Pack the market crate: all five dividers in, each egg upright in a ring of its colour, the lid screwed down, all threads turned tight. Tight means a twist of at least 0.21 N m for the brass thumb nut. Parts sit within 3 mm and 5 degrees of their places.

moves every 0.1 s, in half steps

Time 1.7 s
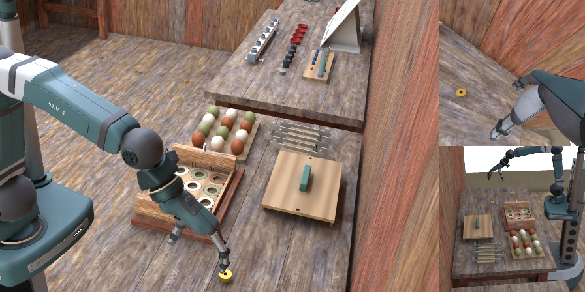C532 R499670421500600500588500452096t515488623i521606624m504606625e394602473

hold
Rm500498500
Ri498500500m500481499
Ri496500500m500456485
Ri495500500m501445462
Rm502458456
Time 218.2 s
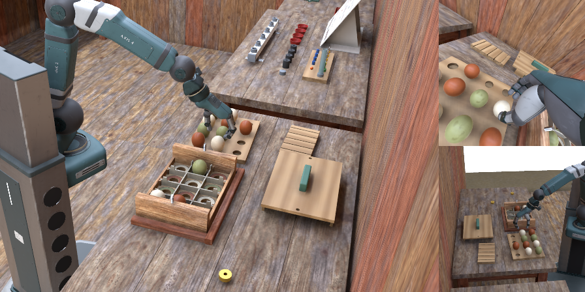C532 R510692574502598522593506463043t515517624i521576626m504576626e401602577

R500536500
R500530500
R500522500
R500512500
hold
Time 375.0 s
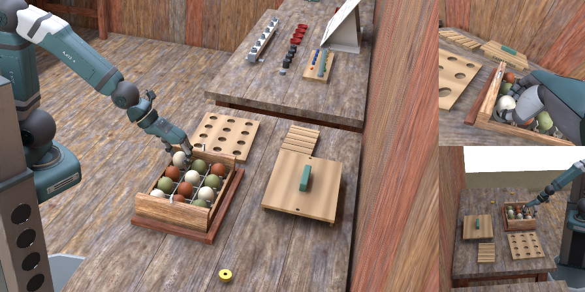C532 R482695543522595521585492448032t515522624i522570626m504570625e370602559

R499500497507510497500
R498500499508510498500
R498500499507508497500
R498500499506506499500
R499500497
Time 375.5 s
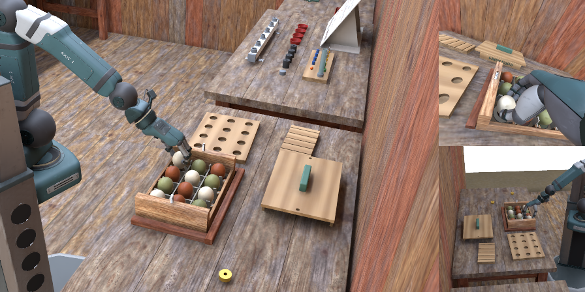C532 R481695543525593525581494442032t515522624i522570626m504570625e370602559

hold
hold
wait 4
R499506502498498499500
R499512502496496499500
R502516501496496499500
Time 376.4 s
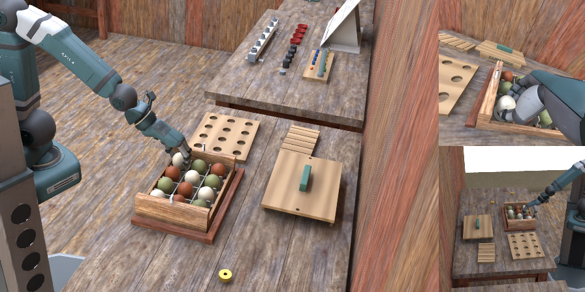C532 R481696543525594525582493443032t515522624i522570626m504570625e371602558

R502514501
R500508500
Rt501510498i499493498m500497499
R500502500t500503500i500498500m500499500
Rt500499500i500501500m500501500
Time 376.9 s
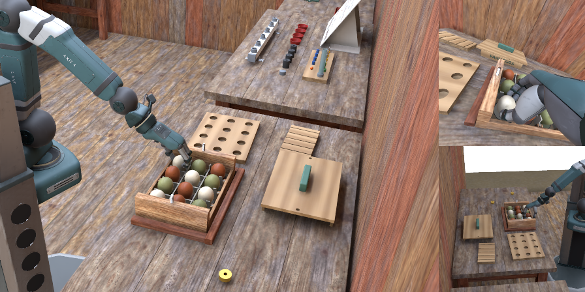C532 R482698543525594524583492444033t515522624i521570626m504570625e372602558

Rt500497500i500503500m500503500
Rt500497500i500503500m500504500
hold
Rt500499500i500502500
Ri500501500
R500496500t500501500
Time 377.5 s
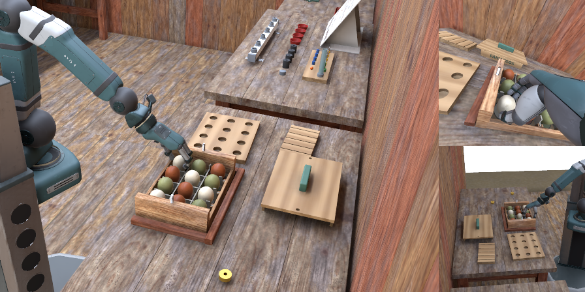C532 R482699543525594524583492444040t515519625i522574626m503574626e372602558

R500486500
R500474500
R500458500m501500500
R503448499499498502500t500499500m501501500
R513456499495492504500
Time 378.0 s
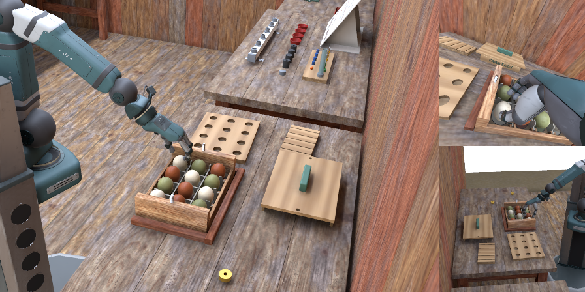C532 R482690543525594524583492444040t515520625i522575626m504575626e367602559

R527472496490488508500
R540488493487482513500
R549496492483478515500
R554500490481474514500
R554500490481474514500
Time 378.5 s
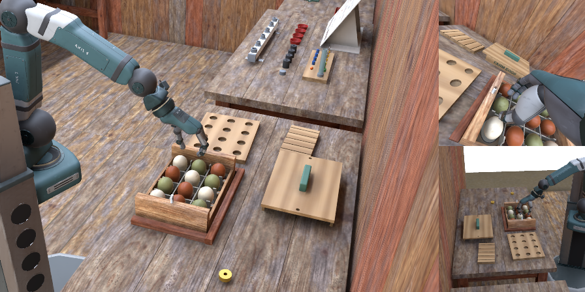C532 R492687540511598514592496461041t515519625i522575626m504575626e379602557

R554500490483474515500
R554498490483474515500
R553498492483472515500
R550500493484472513500
R543502493488476511500
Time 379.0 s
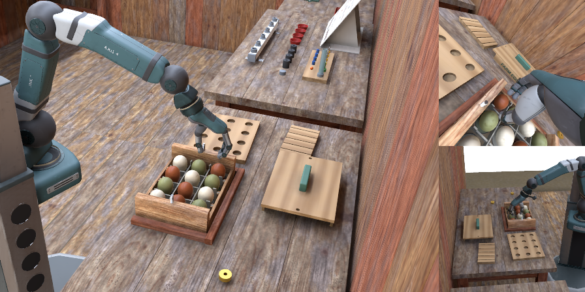C532 R505686537495600499599505485041t515519625i522575626m504575626e396605554

R533504493490482508500
R521512497494488506500
R511518498
R506514499
R500506500500500500500
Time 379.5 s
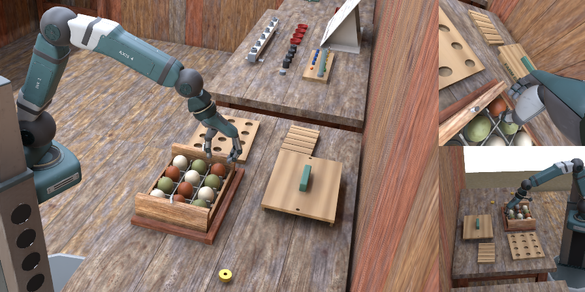C532 R511689536490599493599509494041t515519625i522575626m504575626e404607552

hold
hold
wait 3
R501514498
R501528498
R499532497
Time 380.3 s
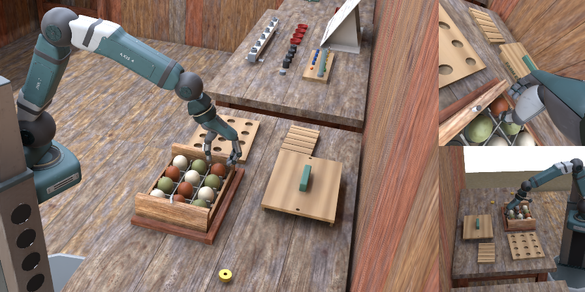C532 R511693536490599493599509494041t515519625i522575626m504575626e405607552

R499528497
R499522497
R500520500
R500512500
R500506500
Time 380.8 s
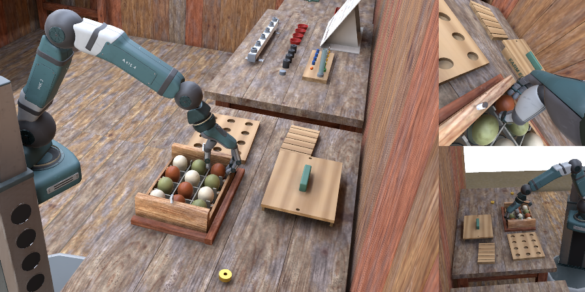C532 R511698536490599493599509494041t515519625i522575626m504575626e407608552

hold
hold
Rt500506500i500494500m500494500
hold
Ri500493500m500494500
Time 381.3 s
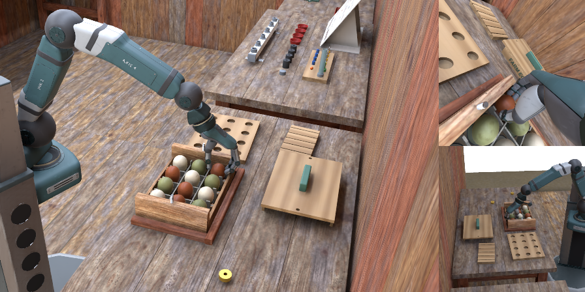C532 R511698536490599493599509494035t515521625i522572626m504571626e407608552

Rt501500500i499499500m500494500
Rt501504499i499496499m500499499
Rt501509498i499493498m500498499
Rt501514497i500490497m500498498
Rt501514497m500496499
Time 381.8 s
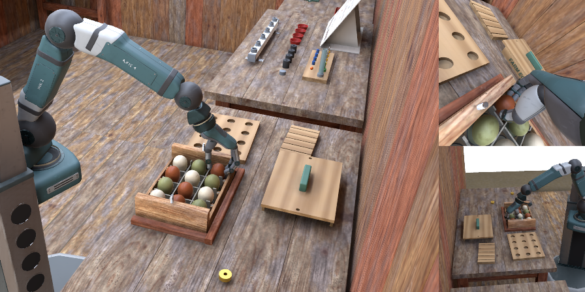C532 R511699536490599493599509494033t515522624i521571626m504569625e407608552

R498498499
R498486499
R500476500500502500500
R501480498503504499500
R499492497504508498500
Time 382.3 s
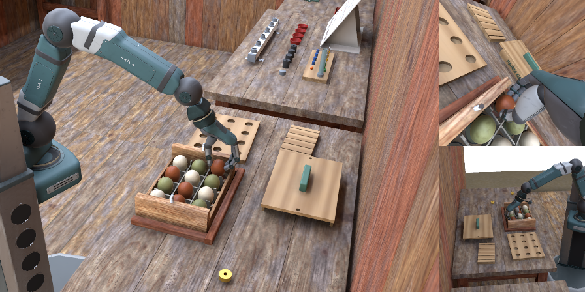C532 R511695535490599494599509492032t515522624i522571625m504569625e406608552

R499498497507510497500
R499500497507510497500
R499500497506510499500
R499500497506510499500
R499498497507510497500
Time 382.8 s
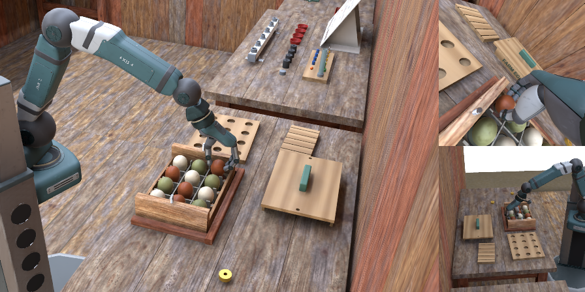C532 R510695535492600500598508483032t515522624i522571625m504569625e405608552

R499500497505510496500
R499500497505510496500
R499498497504508498500
R498498499503504499500
hold
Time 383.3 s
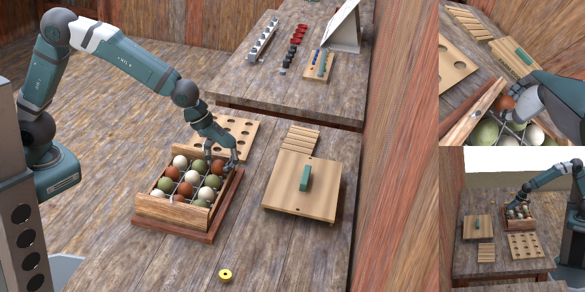C532 R510695535494600504597507477032t515522624i522571625m504569625e404607552

hold
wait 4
R500504500498498499500
R500508500498496499500
R499512502496494499500
R499512502t500513497
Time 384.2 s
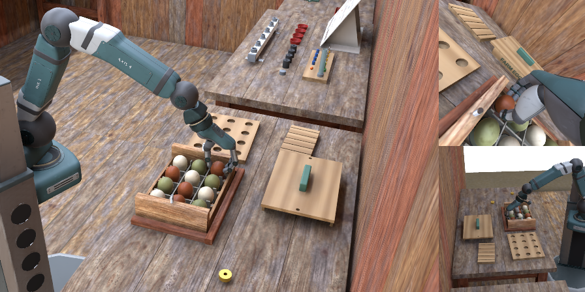C532 R510697535495600502598506480032t515522624i522571625m504569625e404607552

R499510502498498499500
R500508500
R500506500
R500504500t501510498i499493499m500497499
Rt500503500i500498500m500499500
Rt500499500i500501500m500501500
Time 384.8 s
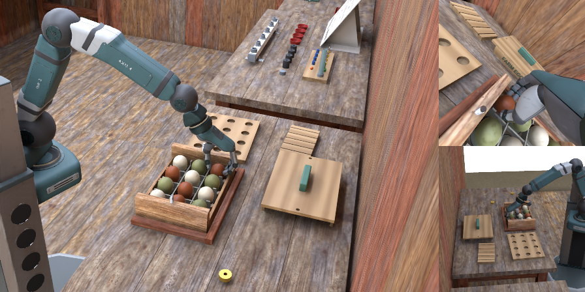C532 R510698535495600502598505480033t514522624i521571626m504569626e405608552

Rt500497500i500503500m500503500
Rt500497500m500503500
hold
Rt500499500
Rt501500500m500502500
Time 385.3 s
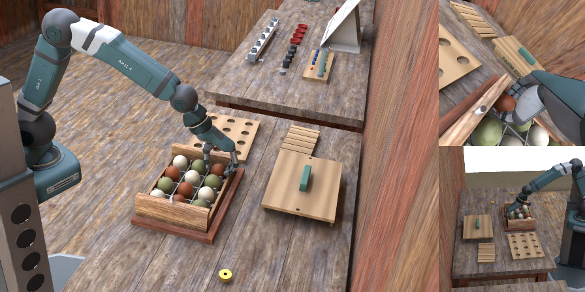C532 R510699535495600502598505480039t514519624i522574626m504573626e405608552

R500498500
R500486500
R500472500
R499454497
R498444492501502498500t501499500i500501500m500501500
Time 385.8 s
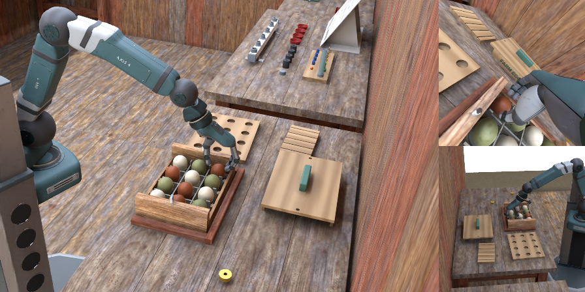C532 R510693535495600501598505480040t514519624i521574626m504574626e403607552

R492456476504512498500
R487476458508522496500
R485494450508526496500
R485502450508524496500
R488512463505518496500
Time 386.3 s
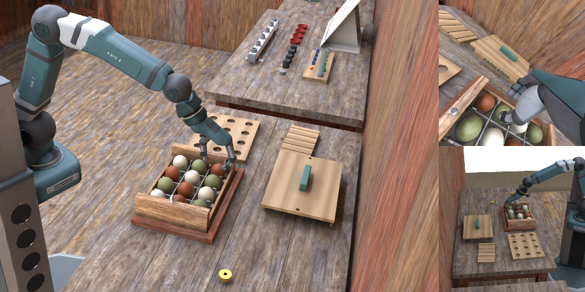C532 R507687525499600508593503463042t515518624i522575626m504575626e399606551

R493518481
R497514491500504500500
R499506494500502500500
hold
hold
hold
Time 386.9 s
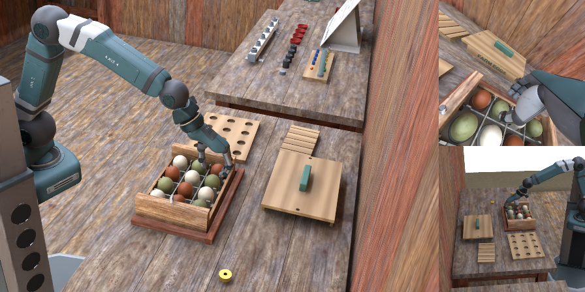C532 R507690522501600509591503459042t515518624i522575626m504575626e399606550

hold
hold
R502514501498498499500
R502530501497496501500
R500534500497496501500
R498528499
